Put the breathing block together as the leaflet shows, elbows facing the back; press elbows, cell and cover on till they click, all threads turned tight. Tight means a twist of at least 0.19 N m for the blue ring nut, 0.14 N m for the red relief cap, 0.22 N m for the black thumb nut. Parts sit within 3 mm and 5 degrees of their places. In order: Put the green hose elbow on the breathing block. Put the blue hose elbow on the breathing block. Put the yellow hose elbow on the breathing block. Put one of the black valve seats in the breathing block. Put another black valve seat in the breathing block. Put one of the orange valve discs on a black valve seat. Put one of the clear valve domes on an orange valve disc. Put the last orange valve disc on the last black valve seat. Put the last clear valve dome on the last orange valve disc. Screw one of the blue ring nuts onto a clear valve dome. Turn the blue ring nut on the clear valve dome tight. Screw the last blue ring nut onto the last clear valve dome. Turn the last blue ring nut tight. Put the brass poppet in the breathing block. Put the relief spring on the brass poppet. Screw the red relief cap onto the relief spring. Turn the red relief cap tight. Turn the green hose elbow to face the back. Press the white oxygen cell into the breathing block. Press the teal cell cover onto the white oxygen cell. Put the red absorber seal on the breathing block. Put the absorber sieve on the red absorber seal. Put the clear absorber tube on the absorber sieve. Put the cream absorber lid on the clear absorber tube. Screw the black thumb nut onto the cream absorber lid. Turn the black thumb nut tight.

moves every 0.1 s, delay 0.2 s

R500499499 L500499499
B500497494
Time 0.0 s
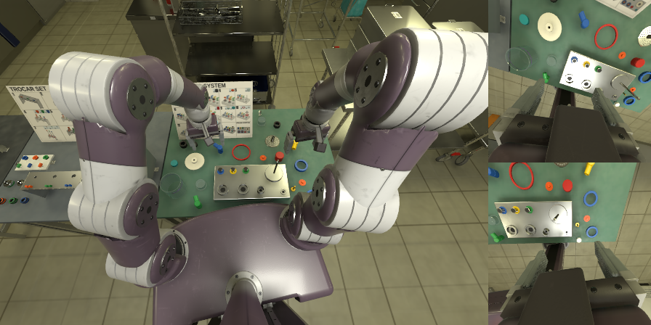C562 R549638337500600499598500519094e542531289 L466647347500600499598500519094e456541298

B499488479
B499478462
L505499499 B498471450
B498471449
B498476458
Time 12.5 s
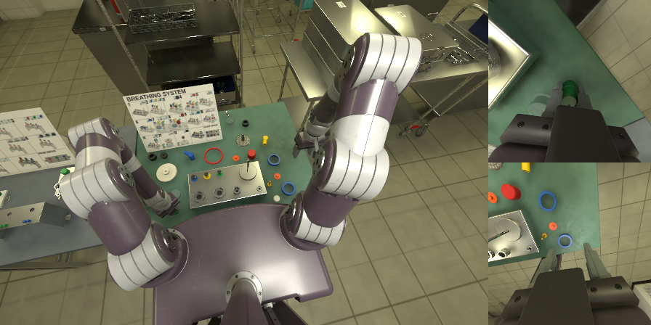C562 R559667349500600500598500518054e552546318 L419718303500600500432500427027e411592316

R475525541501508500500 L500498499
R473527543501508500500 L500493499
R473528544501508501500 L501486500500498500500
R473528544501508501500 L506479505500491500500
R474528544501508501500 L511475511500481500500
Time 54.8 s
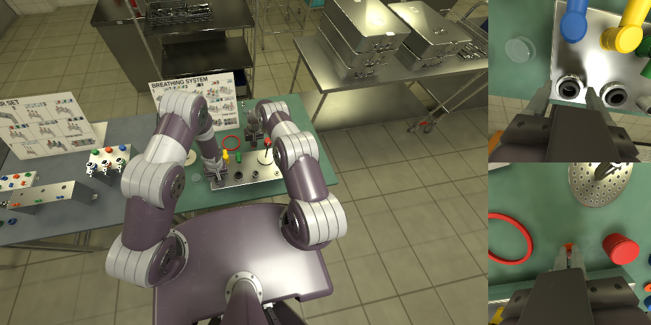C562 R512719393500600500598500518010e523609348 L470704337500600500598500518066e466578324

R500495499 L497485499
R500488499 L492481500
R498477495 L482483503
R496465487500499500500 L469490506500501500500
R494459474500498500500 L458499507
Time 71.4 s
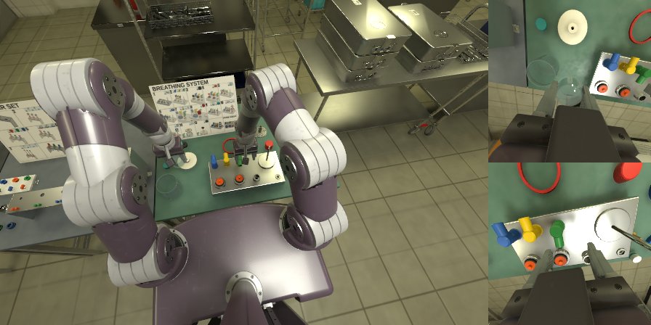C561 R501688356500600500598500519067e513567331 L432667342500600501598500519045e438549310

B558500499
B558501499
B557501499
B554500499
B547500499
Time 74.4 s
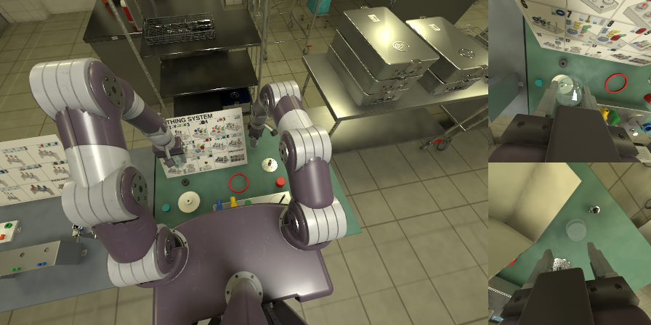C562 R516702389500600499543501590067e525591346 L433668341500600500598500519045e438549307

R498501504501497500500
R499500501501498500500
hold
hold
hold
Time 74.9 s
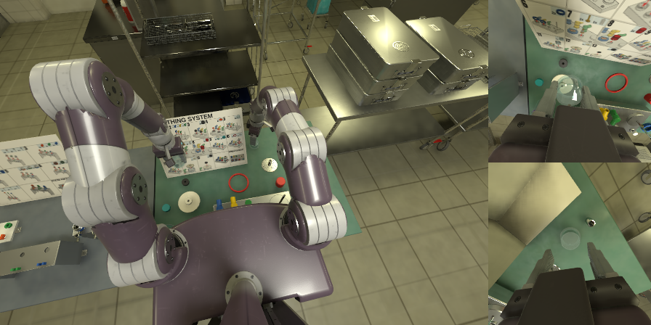C562 R515704394500600500532500595067e525596347 L433668341500600500598500519045e438549307

hold
R500503500
R500509500
R500517500500501499500
R500522501
R499523500
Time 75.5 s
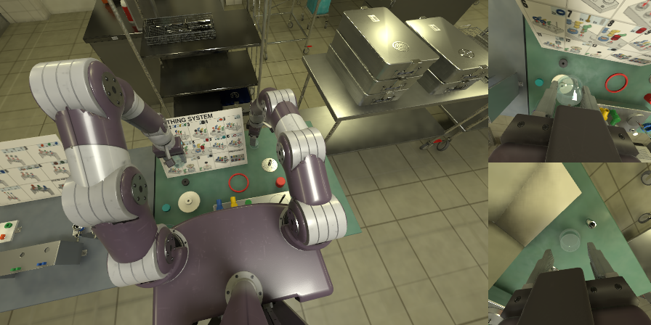C562 R515707394500600500532500595067e525598348 L433668341500600500598500519045e438549307

R500522499
R500517499
R500511499
R500505499
hold
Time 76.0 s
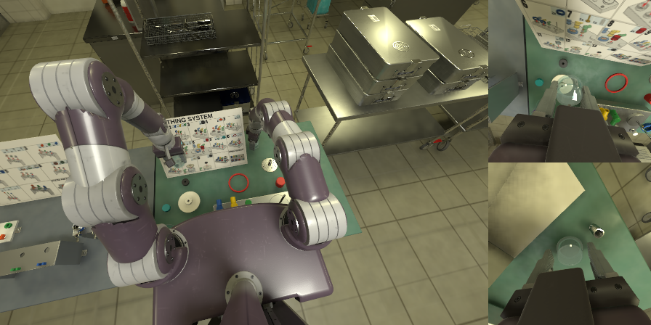C562 R514718395501600499533500595067e524609348 L433668341500600500598500519045e438549307

hold
hold
R500499499500500500469
hold
hold
hold
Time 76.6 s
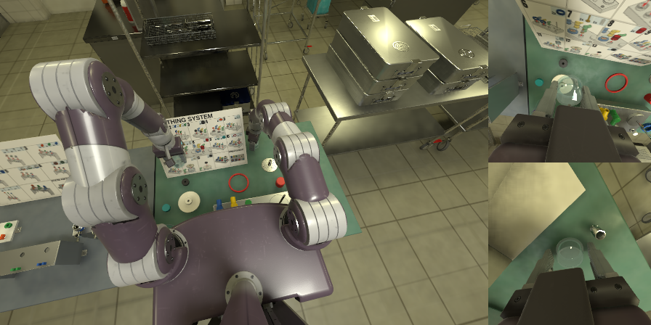C562 R514719395501600500533500595052e524611348 L433668341500600500598500519045e438549307

hold
R501498499
R501493499
R501487498
R504478494500503500500
R507471488500508500500
R506468478500516500500
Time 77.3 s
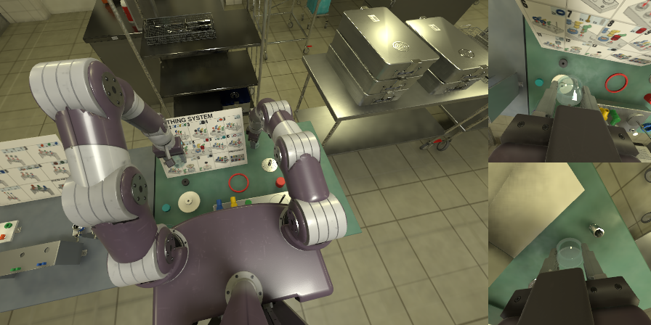C562 R515717395501600500533500595045e524608348 L433668341500600500598500519045e438549307

R503467469499525500500
R497466463499532501500 L500499499
R491465462499535501500
R482467464499537501500
R474471467498536501500
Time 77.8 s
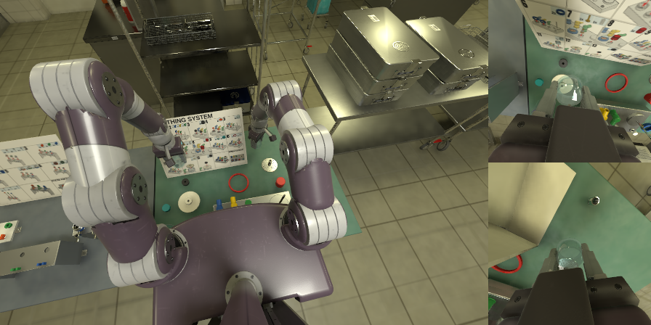C562 R516701383500600501563499578045e525585343 L433668341500600500598500519045e438549307

R470476474498531501500
R470482480499526501500
R477488487499518501500
R486493492499511501500
R493496496
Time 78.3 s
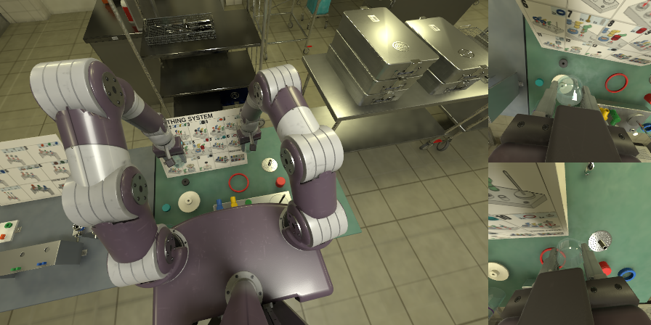C562 R504687368500600501596500529045e517570333 L433668341500600500598500519045e438549308

R498498498500502500500
hold
hold
hold
B494500500
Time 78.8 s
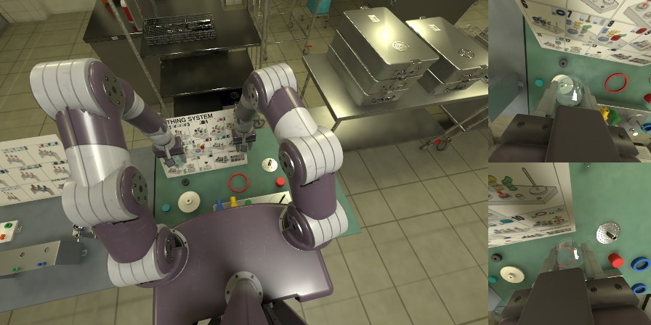C562 R500685366500600500598500519045e515568331 L433668341500600500598500519045e438549307

B483500500
B470500500
B459500501
B449500501
B442500501
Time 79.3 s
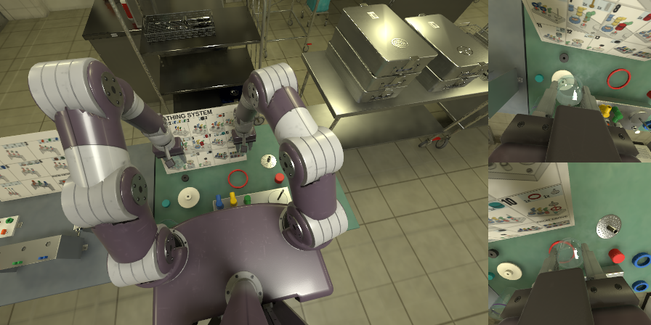C562 R500685365500600500598500519045e515568331 L433668340501600500598500519045e438549307

B437500500
B434500500
B434500501
B436500501
B441500501
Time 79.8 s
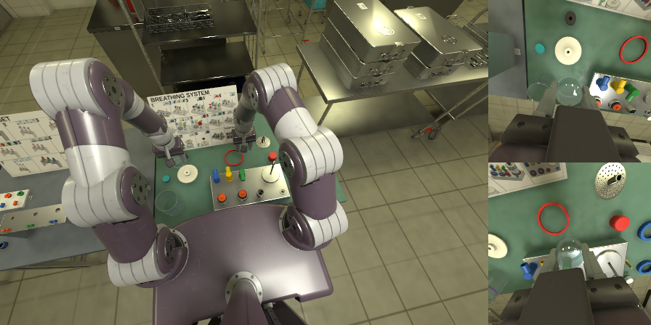C562 R500685366500600500598500519045e514568335 L433668341500600500598500519045e438549311

B448500501
B457500501
B468500500
B480500500
hold
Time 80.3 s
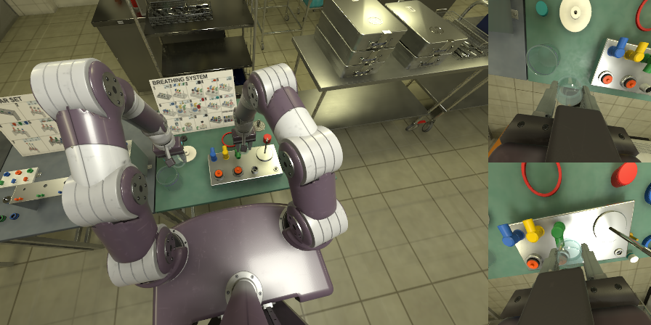C562 R500685367500600501598500519045e514569335 L432668342500600500598500519045e438549311

hold
hold
hold
hold
hold
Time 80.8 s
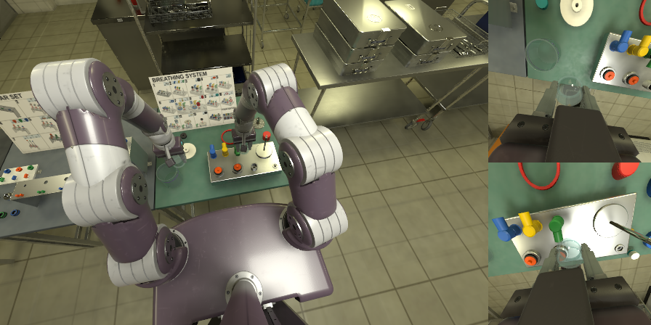C562 R500685366500600500598500519045e515569331 L433668341501600500598500519045e438549307

hold
hold
hold
hold
R500499498
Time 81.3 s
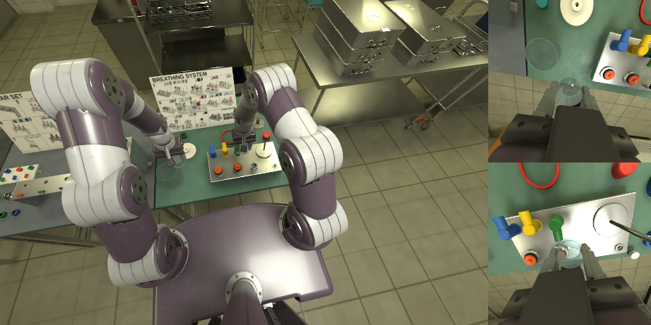C562 R500685366500600500598500519045e515569332 L433668341500600500598500519045e438549308

R499501494
R496503490
R492508482
R489511476
R489511475
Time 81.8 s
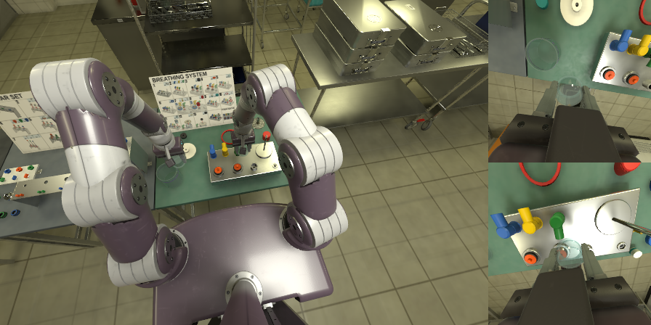C562 R498686364500600501598500519045e514569331 L433668341500600500598500519045e438549307

R490509478
R493508484
R496505489
R498503493
R499501496
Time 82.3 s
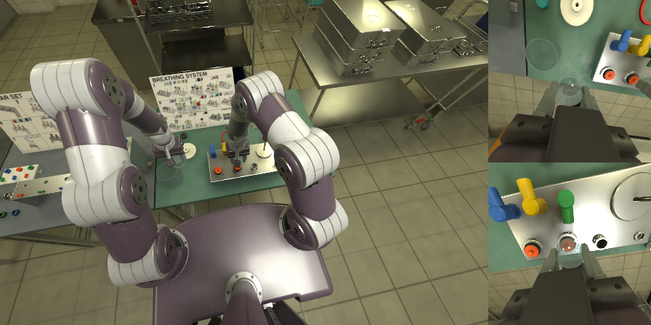C562 R493692353500600501598500519045e508570328 L433668341500600500598500519045e438549308

hold
hold
R500499499
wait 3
R500504498499500500500
R499509497
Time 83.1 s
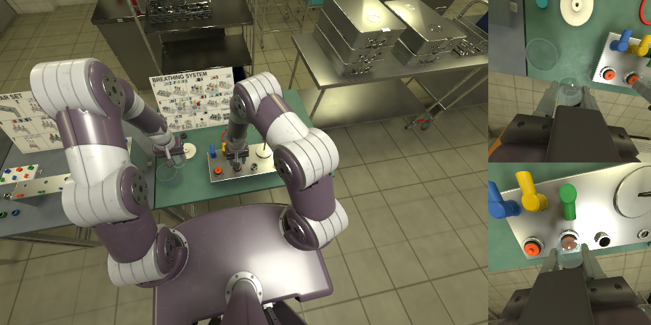C562 R493693352500600500598500519045e507571328 L433668341500600500598500519045e438549307

R499512498
R500512499
R501512499
R501511498
R500510499
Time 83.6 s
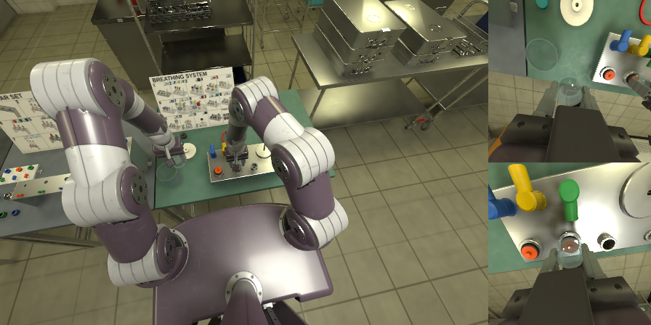C562 R492697352500600499598500519045e506575329 L433668341500600500598500519045e438549307

R500508499
R501504499
R501501499
hold
hold
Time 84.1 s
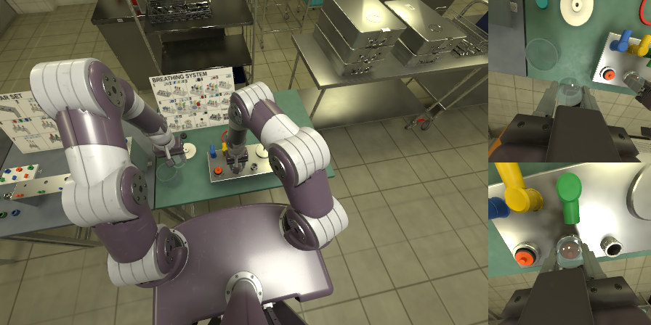C562 R492702351500600499598500519045e505579330 L433668341500600500598500519045e438549307

R500500499500500499540
R500500499500500499540
R500499500500500500534
R501498500 L501499499
R501493499 L505502500
R501487499 L511506501
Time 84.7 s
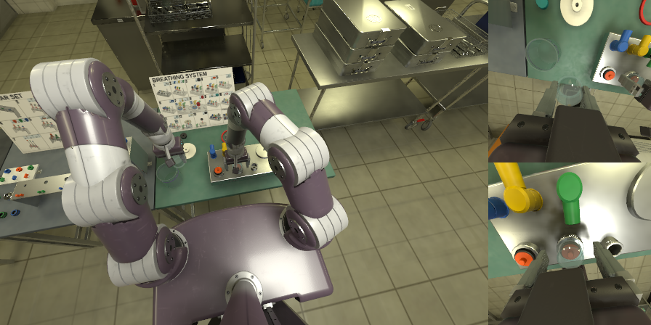C562 R492703351501600499598499519088e505580330 L433668341500600500598500519045e438549307

R502479499 L520512502
R506474500 L528518503
R519478501 L537525505
R534486503 L544529507
R549495505 L546530507
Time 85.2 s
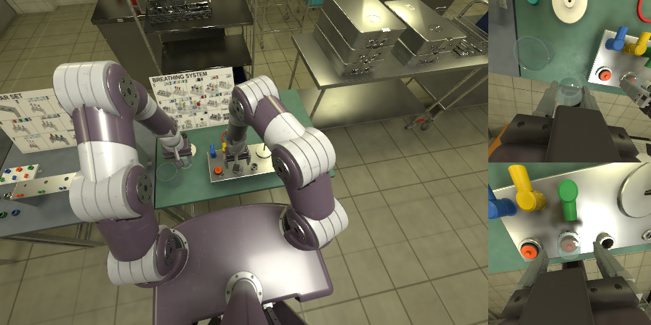C562 R493695352500600500598500519088e507573328 L440673343500600500598500519045e443553312

R559500506 L544528507
R563505506 L536523505
R564509505 L527517503
R563512505 L518511501
R562513505 L512507501
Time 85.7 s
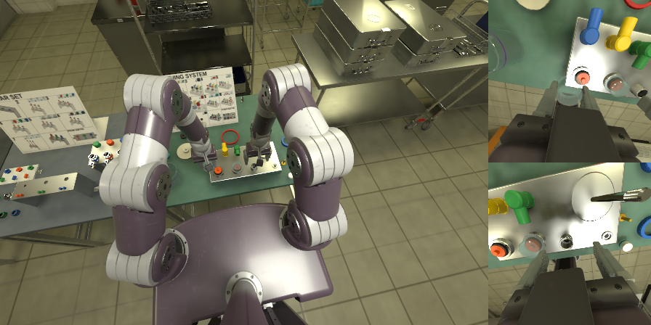C562 R518692354499600499598501519088e524568332 L461688346499600499598501519045e457566320

R562514505501500498500 L506504500500501500500
R562515504 L503502500
R561515505 L502500500
R559515505
R550514504
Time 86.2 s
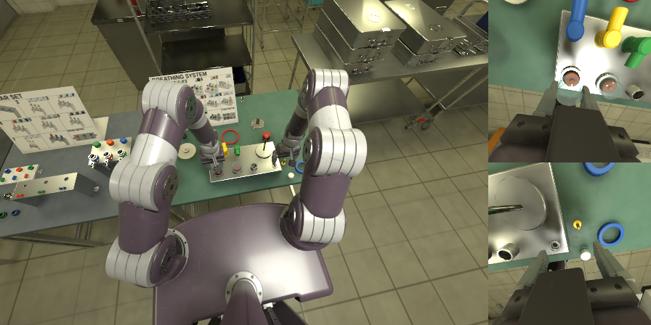C562 R550699357499600499598501519088e548575337 L467692347500600500598500518045e462570322

R540512503
R527508501
R517504501
R510502501
R505501499
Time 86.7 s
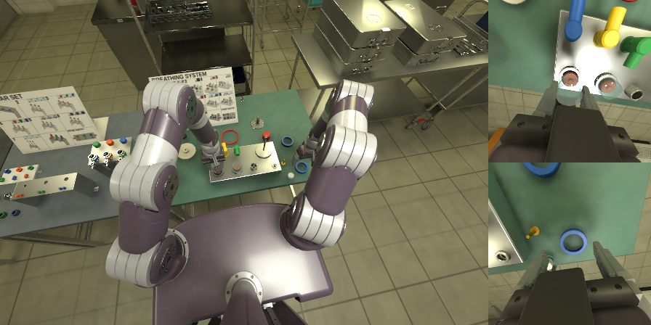C562 R573706359499600499598501519088e564583337 L467692347500600500598500518045e461570322

R502500499
hold
hold
hold
hold
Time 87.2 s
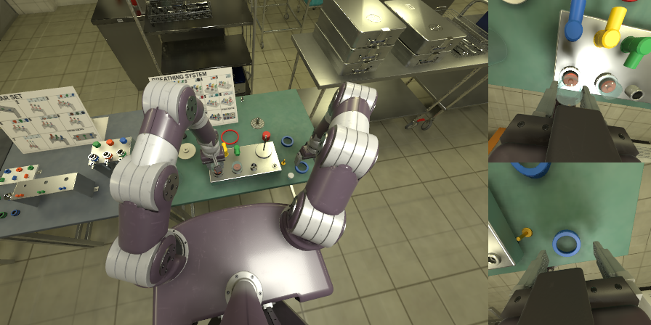C562 R576707360500600500598500519088e567584337 L467692347500600500598500518045e462570322

hold
hold
R498499499 L498499498
hold
L498500499
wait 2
R498505497 L500503499
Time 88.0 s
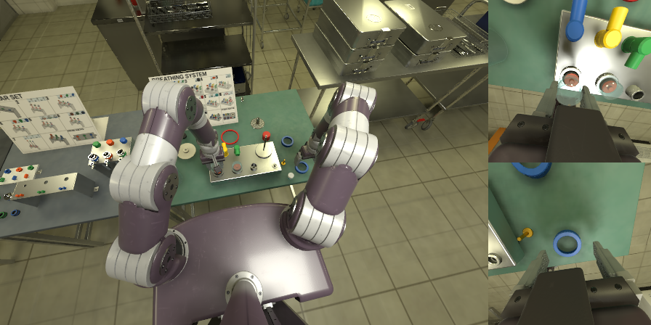C562 R576707360500600500598500519088e566584337 L467693347500600500598500518045e461570322

R497512495 L501508499
R496520495 L501511500
R496525495 L501512500501500499500
R497523497 L500513499
R498516498 L499512499
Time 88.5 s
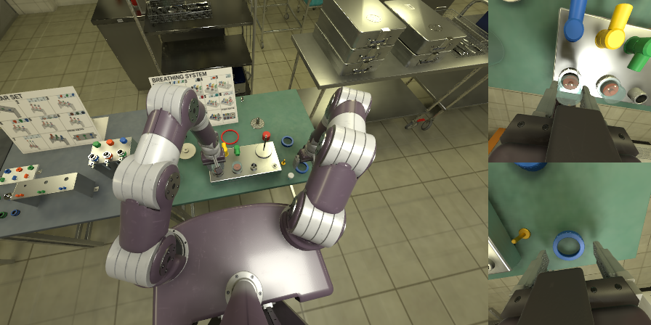C562 R575714359500600499598500519088e566589338 L468696348500600500598500518045e462573323

R499507499 L499510499
L499508499
R500499499
L500501499
hold
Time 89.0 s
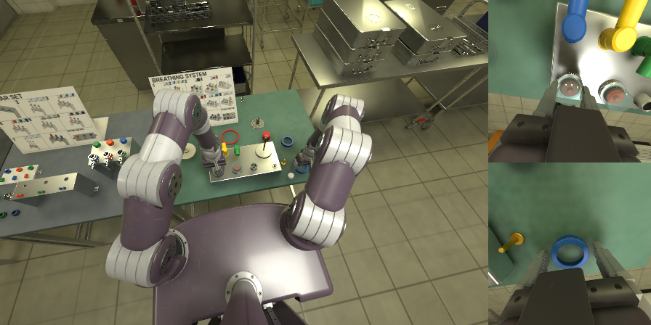C562 R574720358500600500598500519088e567596339 L467702347500600500598500518045e462578325

R499499499
R499499499500500500469 L499500499500500500515
hold
hold
hold
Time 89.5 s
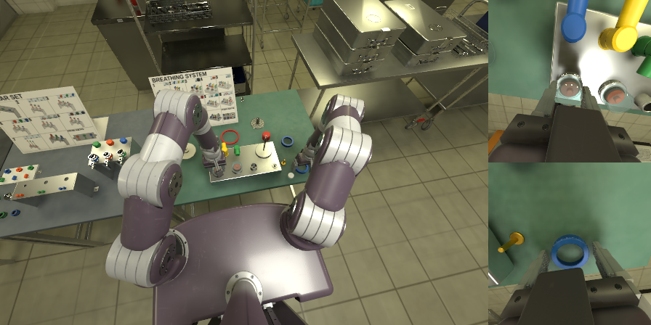C562 R574720358500600500598500519070e567596339 L468703347500600500598500518060e462579325

L499498499
L499493499
R499497499 L499486498
R499492499 L499479498500499500500
R498484499501499500500 L496475497500497500500
R491474500500495500500 L485479492500491500500
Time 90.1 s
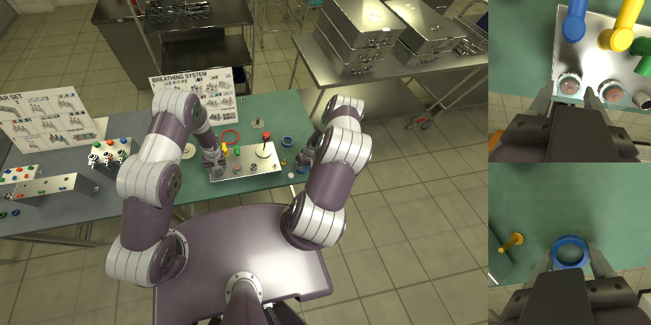C562 R574720358500600500598500519067e567595339 L467700347500600500598500518060e462576324

R480466501500488500500 L473486486500485500500
R464465502500477500500 L459492480499477500500
R452469501500467500500 L450495476499472500500
R448476498499461500500 L445497472500469500500
R450481495499459500500 L444497471500468500500
